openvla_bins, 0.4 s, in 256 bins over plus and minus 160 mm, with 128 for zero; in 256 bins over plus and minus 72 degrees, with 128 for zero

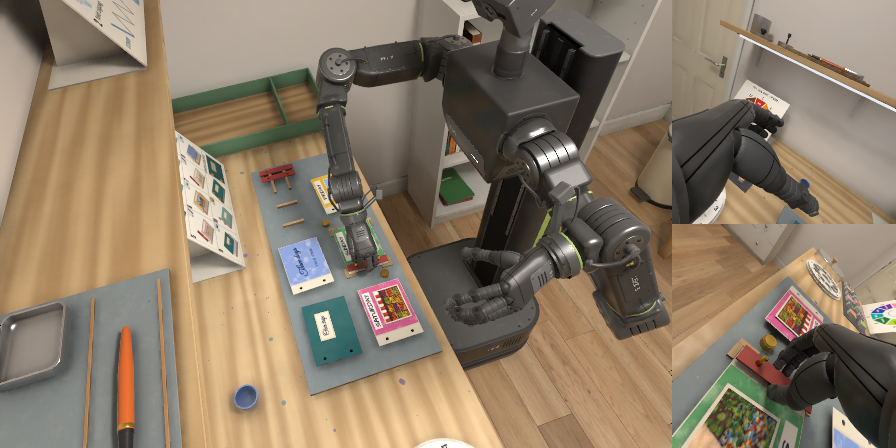R 80 94 1119, 9 66 75, 29 70 -65, 16, tips 13 25 104, 20 54 105, 5 54 105, -8 35 48, -18 35 44. L 174 75 623, -82 6 57, 40 -67 63, 81, tips 13 10 103, 18 -89 104, 3 -90 105, -11 -90 102, -24 -88 86. Base. Camera 946, -7 -64 -76

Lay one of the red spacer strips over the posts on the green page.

128 128 128 128 128 128 51 127 121 129 129 132 129 128 132 129 128 128 128 128 128 128 128 128 128 128 128 128 255 128 128 128 128 128 128 128 128 128 128 128 128 128 128 128 128 128 128
